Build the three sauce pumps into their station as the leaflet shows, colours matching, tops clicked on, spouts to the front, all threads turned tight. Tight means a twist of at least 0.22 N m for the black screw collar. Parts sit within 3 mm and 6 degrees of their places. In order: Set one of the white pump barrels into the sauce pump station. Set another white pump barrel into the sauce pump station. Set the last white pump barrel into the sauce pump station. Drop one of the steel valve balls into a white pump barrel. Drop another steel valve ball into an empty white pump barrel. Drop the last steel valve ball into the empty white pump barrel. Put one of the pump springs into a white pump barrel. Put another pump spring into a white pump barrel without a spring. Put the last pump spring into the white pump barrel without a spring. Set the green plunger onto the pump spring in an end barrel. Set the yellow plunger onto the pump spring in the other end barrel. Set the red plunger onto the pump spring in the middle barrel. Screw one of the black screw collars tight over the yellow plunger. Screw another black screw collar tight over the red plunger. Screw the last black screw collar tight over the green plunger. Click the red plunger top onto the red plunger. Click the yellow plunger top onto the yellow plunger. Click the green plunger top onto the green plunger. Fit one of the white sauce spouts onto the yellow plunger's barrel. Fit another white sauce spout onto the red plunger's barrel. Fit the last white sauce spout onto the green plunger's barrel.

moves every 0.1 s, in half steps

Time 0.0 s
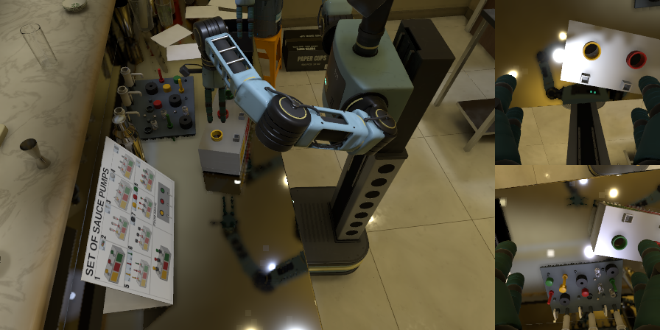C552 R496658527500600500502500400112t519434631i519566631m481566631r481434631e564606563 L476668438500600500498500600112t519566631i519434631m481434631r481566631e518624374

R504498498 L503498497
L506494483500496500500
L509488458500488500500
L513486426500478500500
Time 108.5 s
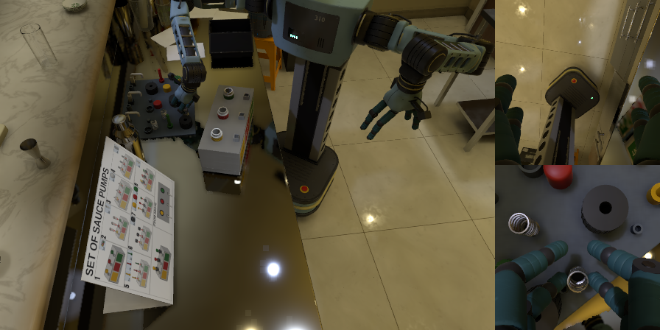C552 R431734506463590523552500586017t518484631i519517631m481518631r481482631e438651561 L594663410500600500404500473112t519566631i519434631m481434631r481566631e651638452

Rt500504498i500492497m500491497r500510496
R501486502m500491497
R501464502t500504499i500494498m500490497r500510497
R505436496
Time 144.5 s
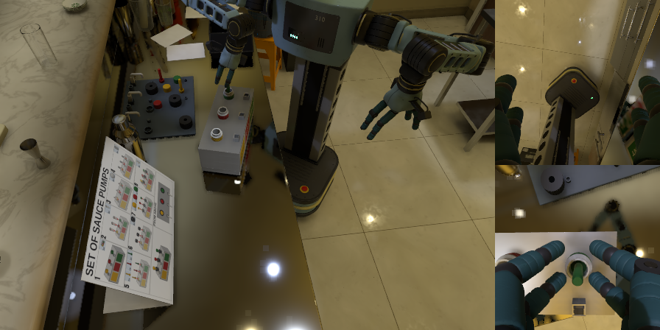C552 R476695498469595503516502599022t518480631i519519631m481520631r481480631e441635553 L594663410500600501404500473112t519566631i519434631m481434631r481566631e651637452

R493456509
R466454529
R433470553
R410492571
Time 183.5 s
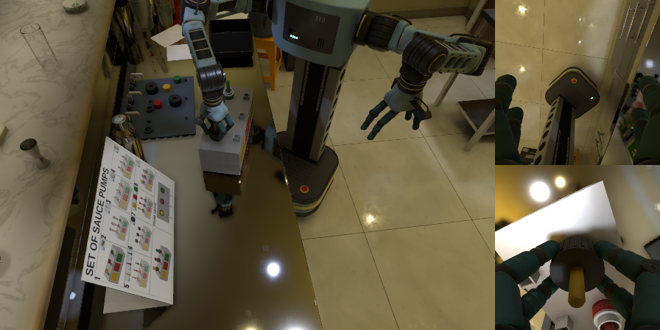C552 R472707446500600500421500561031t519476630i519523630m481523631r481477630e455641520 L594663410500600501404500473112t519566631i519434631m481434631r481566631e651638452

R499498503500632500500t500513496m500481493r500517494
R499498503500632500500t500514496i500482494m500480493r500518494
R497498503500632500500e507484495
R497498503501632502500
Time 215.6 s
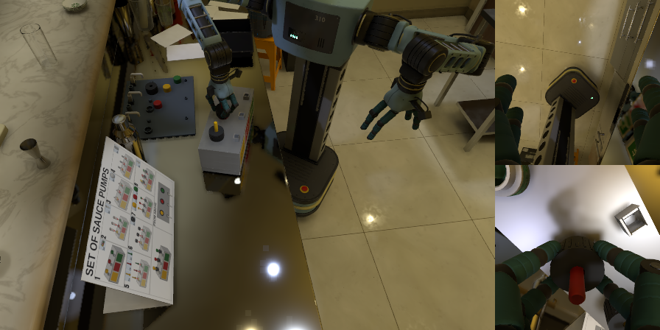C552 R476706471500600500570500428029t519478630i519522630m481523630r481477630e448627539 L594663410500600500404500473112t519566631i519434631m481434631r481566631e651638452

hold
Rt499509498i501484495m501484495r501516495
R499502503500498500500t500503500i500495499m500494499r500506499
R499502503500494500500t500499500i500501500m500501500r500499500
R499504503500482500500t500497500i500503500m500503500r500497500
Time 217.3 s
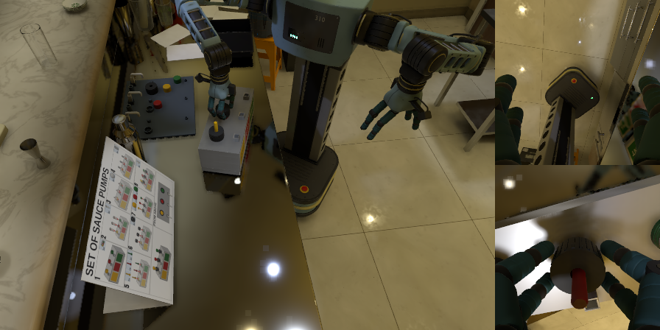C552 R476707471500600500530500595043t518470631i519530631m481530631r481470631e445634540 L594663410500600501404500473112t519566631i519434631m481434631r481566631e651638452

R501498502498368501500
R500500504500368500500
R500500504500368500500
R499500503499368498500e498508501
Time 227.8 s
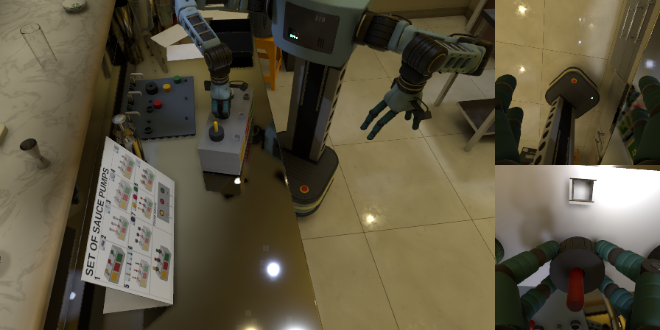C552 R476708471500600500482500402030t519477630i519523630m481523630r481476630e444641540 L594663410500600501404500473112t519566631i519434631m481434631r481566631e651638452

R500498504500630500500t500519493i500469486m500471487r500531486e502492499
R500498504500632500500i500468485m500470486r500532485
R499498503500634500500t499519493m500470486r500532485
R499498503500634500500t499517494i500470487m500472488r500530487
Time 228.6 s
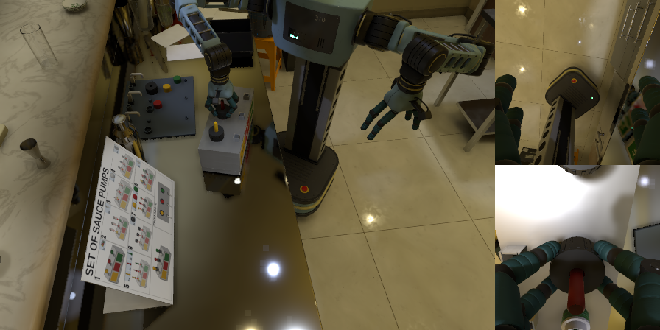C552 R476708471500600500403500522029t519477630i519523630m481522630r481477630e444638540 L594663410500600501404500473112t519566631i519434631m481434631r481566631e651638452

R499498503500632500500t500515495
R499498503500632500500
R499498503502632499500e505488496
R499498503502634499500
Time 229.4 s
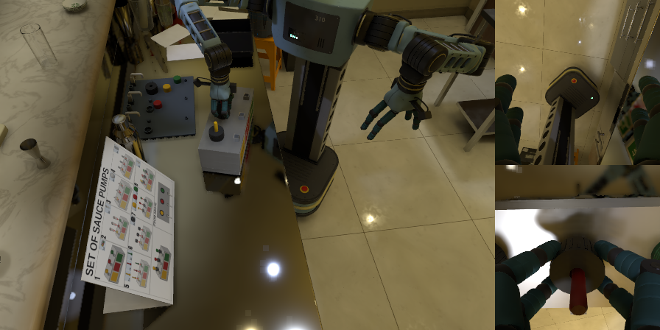C552 R476708472500600499527500596029t519477630i519523630m481522630r481477630e445635540 L594663410500600501404500473112t519566631i519434631m481434631r481566631e651638452

R499498503502634499500
R499498503502632499500
R499498503502632499500e508486493
R499498503500632500500m500477491r500525490
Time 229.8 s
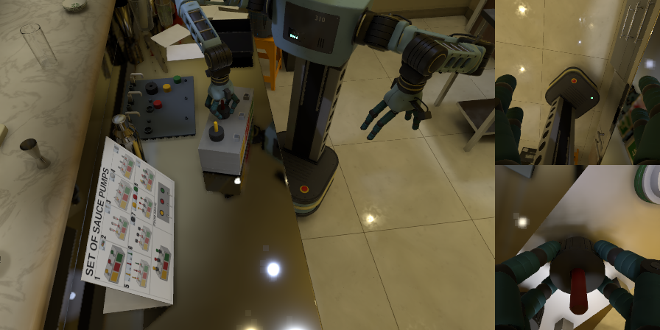C552 R476708471500600500588500547030t519477630i519523630m481523630r481477630e446633539 L594663410500600501404500473112t519566631i519434631m481434631r481566631e651638452

R499498503500634500500
R499498503500634500500
R499500503502632499500e509484494
R499500503502632499500t500513496i500476491
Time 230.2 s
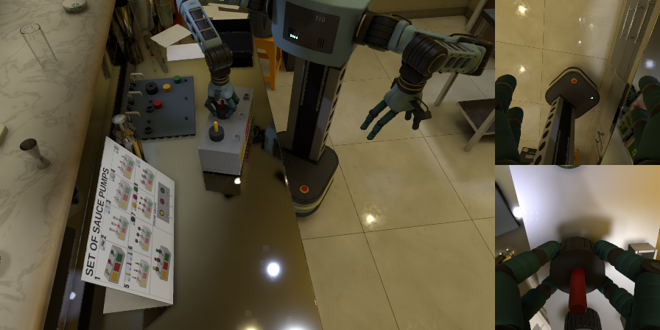C552 R476708471500600500595500469030t519477630i519523630m481523630r481477630e447631539 L594663410500600501404500473112t519566631i519434631m481434631r481566631e651638452

R499498503500626500500
R499498503499588498500
R499498503499544498500
hold
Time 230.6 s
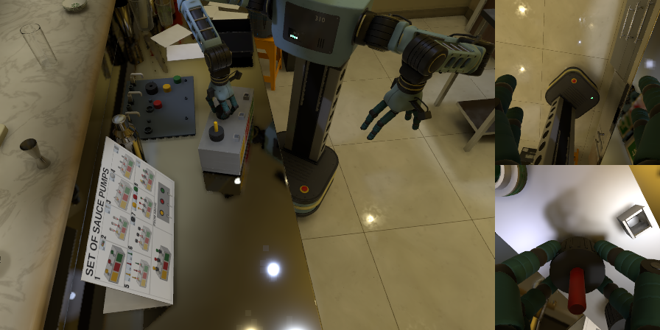C552 R476708471501600500569500428030t519477630i519523630m481523630r481477630e448629539 L594663410500600501404500473112t519566631i519434631m481434631r481566631e651638452

Rt499508498i500483495m500485495r500517495
hold
Rt499506498i500487496m500489496r500513496
R500498504500498500500t500502500i500495499m500496499r500505499
R499498503500494500500t500499500i500501500m500501500r500499500
R499498503500484500500t500497500i500503500m500503500r500497500
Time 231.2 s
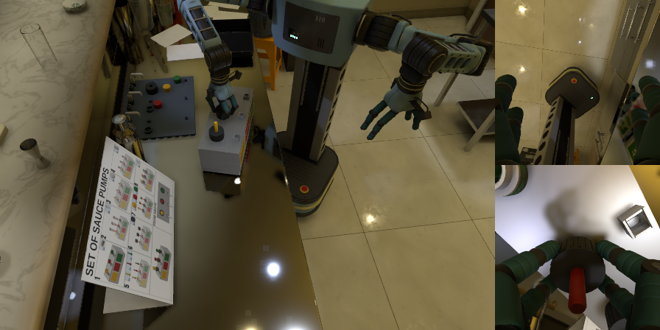C552 R476708471501600500571500429033t519476630i519525631m481525630r481475631e448629539 L594663410500600501404500473112t519566631i519434631m481434631r481566631e651638452

R501500502498466501500t500496500i500503500m500503500r500496500
R502500504498432501500
R500500504498400501500
R499498503500378500500i500502500m500502500e496512500
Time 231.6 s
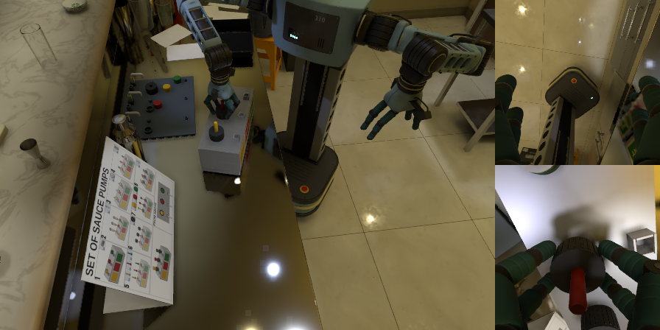C552 R476708472500600500594500466039t519472630i519528631m481527630r481472631e447630539 L594663410500600501404500473112t519566631i519434631m481434631r481566631e651638452

R499500503500370500500
R501500502500368500500t500499500m500502500r500499500
R501500502500368500500t500498501
R501498502498368501500i500501500r500499500e497508499
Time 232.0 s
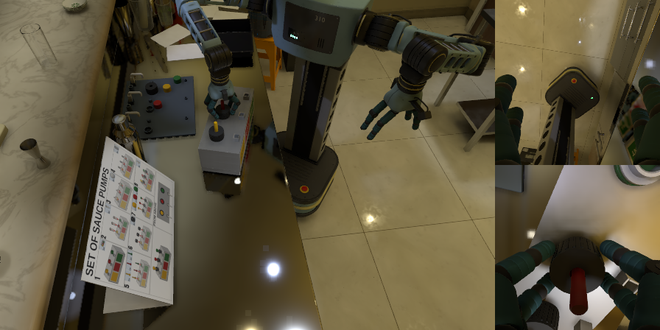C552 R476708471500600500590500544042t519471631i519529631m481529630r481471631e446633539 L594663410500600501404500473112t519566631i519434631m481434631r481566631e651638452

R499498503498368501500
R500498504497368499500m500501500
R500500504500368500500
R499500503500368500500r500499500
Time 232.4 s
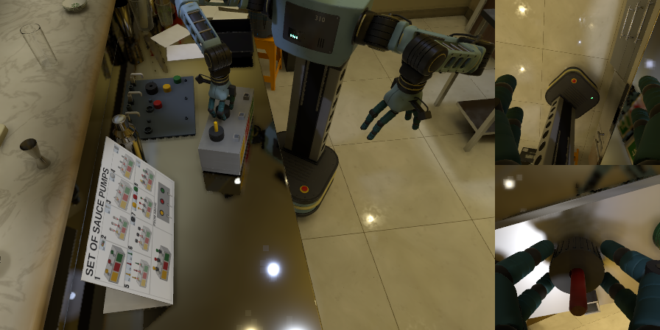C552 R476708472500600500530500595043t519470631i519530631m481529630r481471631e445635540 L594663410500600501404500473112t519566631i519434631m481434631r481566631e651638452

R501500502498368501500e498512496
R501500502498368501500
R501498502497368499500
R499498503500368500500e499506498
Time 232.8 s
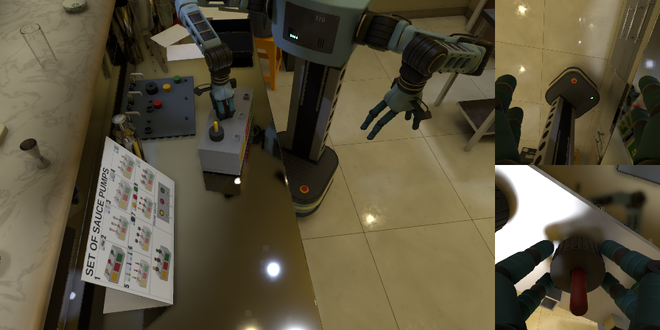C552 R476708471500600500452500588043t519470631i519530631m481530630r481470631e445637540 L594663410500600501404500473112t519566631i519434631m481434631r481566631e651638452

R499500503500368500500
R499500503498368501500
R499500503497368499500
R500500504499368498500
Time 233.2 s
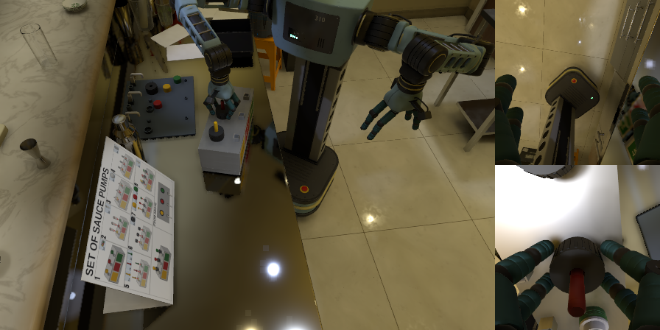C552 R476708471500600500404500526043t519470631i519530631m481530630r481470631e444638540 L594663410500600501404500473112t519566631i519434631m481434631r481566631e651638452

R499498503500366500500e499506498
R499498503500366500500
R501498502498368501500
R501500502500368500500
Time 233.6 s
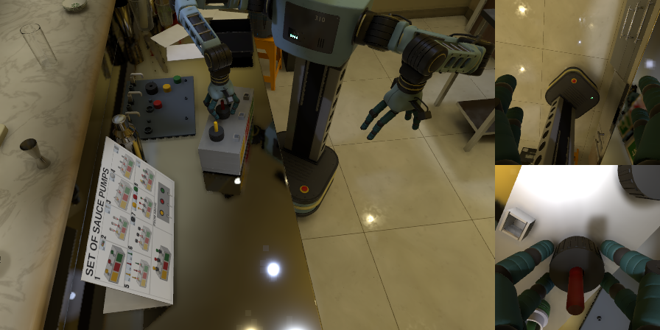C552 R476708471500600500415500448043t519470631i519530631m481530630r481470631e444640540 L594663410500600501404500473112t519566631i519434631m481434631r481566631e651638452

R501500502500368500500e499506498
R499500503499368498500
R499500503499368498500
R499500503499368498500
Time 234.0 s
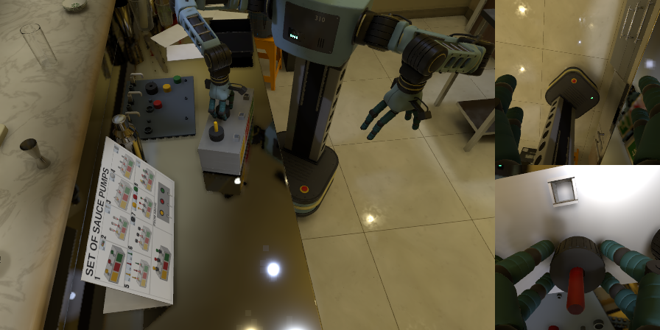C552 R476708472501600500478500402043t519470631i519530631m481530630r481470631e443641540 L594663410500600501404500473112t519566631i519434631m481434631r481566631e651638452

R501500502498376501500e501500497
R501498502498412501500
hold
hold
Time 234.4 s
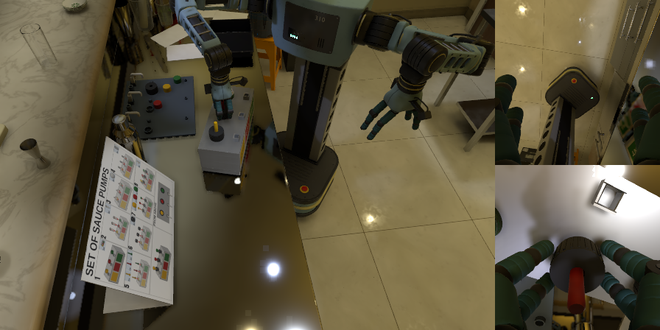C552 R476708471500600500527500404043t519470631i519530631m481530630r481470631e443641540 L594663410500600501404500473112t519566631i519434631m481434631r481566631e651638452

hold
R499500503500500500500
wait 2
R499500503500502500500t500505500i500495500m500496500r500504500
R499500503500506500500
R499500503500518500500t500505500r500504500
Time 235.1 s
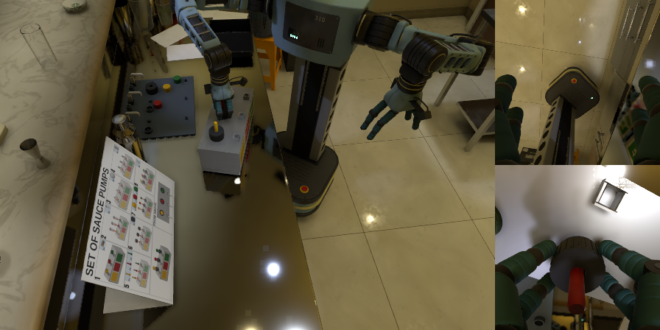C552 R476708471500600500526500403037t519474631i519527631m481527630r481472631e443641540 L594663410500600501404500473112t519566631i519434631m481434631r481566631e651638452

R502498504500534500500t500503500i500496500m500496500r500504500
R502498504500566500500t500505499i500493498m500494499r500506499
R501498502500596500500t500511497i500483495m500484496r500516496
R499500503500616500500t500516494i500475490m500476491r500523491
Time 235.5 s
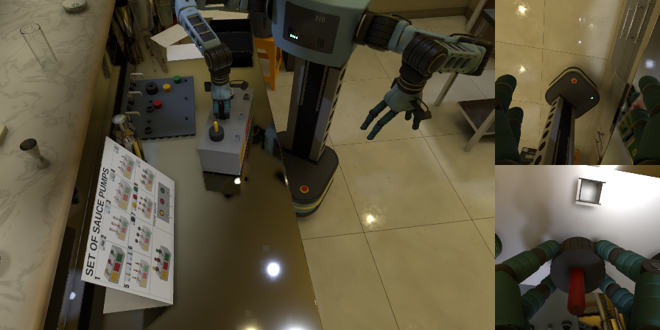C552 R476708472500600500491500400031t519476631i519524631m481525630r481476630e444641540 L594663410500600501404500473112t519566631i519434631m481434631r481566631e651638452

R499500503500622500500t499516494m500476491r500523491
R499498503500624500500i500477491e503490497
R499498503500626500500i500477491
R499498503500626500500r500522492
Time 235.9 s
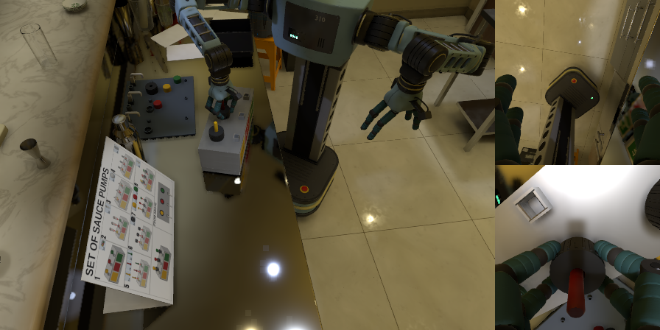C552 R476709471500600500426500433029t519477630i519523630m481523630r481477630e444640540 L594663410500600501404500473112t519566631i519434631m481434631r481566631e651638452

R499498503500626500500t500514495i500478492m500478492r500521492
R499498503500626500500e503494497
R499498503500626500500t500513496i500479493m500480493r500520493
R499498503500626500500
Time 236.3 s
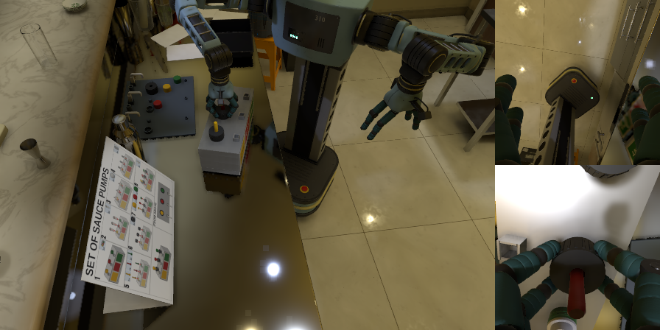C552 R476709471500600500400500504029t519477630i519523630m481523630r481477630e444639540 L594663410500600501404500473112t519566631i519434631m481434631r481566631e651638452

R499498503500626500500e504488498
R499498503500626500500
R499498503500618500500
R499498503500582500500
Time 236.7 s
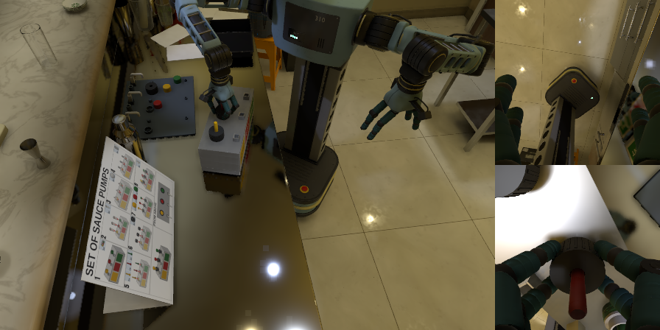C552 R476709471500600500430500571029t519477630i519523630m481524630r481477630e444638540 L594663410500600501404500473112t519566631i519434631m481434631r481566631e651638452

R499498503500542500500t499511497i500484495m500483495r500516495
Rt499512496i500482494m500481494r500518494
Rt499513496m500480493
hold
Rt500510497i500486496m500484495r500514496
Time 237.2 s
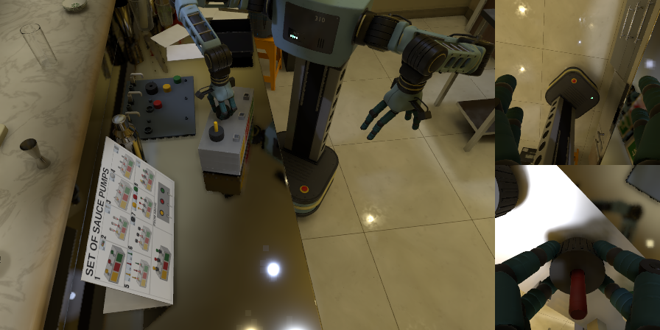C552 R476709471500600500443500582029t519477630i519522630m481524630r481477630e445638540 L594663410500600501404500473112t519566631i519434631m481434631r481566631e651638452

Rt500503499i500495499m500495499r500505499
Rt500499500i500501500m500501500r500499500
Rt500497500i500503500m500503500r500497500
Rt500495500i500505500m500505500r500495500
Rt500493500i500508500m500507500r500493500
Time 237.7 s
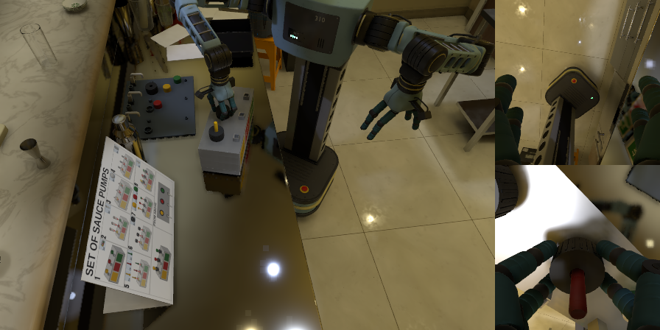C552 R476709471500600500444500583038t519472630i519526631m481528631r481473631e445637540 L594663410500600501404500473112t519566631i519434631m481434631r481566631e651638452

Ri500508500m500505500r500493500
Ri500505500r500496500
hold
hold
R502472504
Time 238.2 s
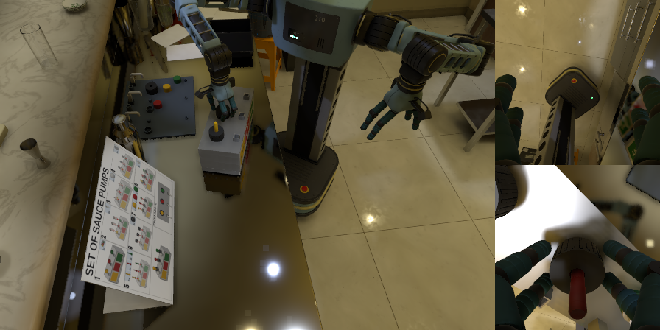C552 R476709471500600500444500583048t519468630i519532631m481532631r481468631e445637540 L594663410500600501404500473112t519566631i519434631m481434631r481566631e651638452

R500444504
R496410506
R488394513500496500500e503462523
R462402535500486500500e494470548
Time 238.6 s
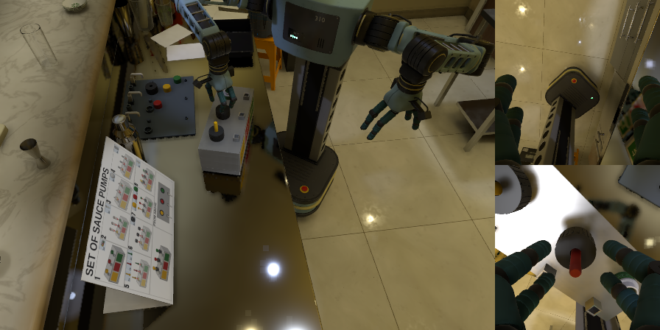C552 R475696472500600500444500583048t519468630i519532631m481532631r481468631e445633543 L594663410500600501404500473112t519566631i519434631m481434631r481566631e651638452

R433426559500474500500e482492574
R409456578502466499500e477510593
R398478589502462499500
R394492590503460501500
